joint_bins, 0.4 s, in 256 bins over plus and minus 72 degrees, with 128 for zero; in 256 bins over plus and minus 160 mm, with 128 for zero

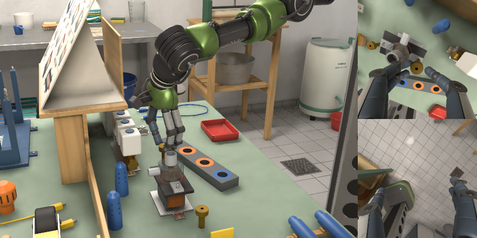R joints 55 -7 100 37 -111 53, 327 -442 172, 16 -6 -99, -24 -97 3, 126, tips 0 -75 146, 12 74 147, -12 74 147. L joints 55 16 67 35 -85 86, 396 582 132, -7 5 -100, 81 -58 -8, 29, tips 0 24 145, 12 -22 147, -12 -23 146. Torso joints 845. Base. Camera 121 1376 548, 27 -88 -39, -96 -29 1

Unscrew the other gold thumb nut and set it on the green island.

128 128 128 128 128 128 255 128 128 128 128 128 128 128 128 128 128 131 123 126 121 113 60 128 128 128 128 128 128 128 128 128 128 128 128 128
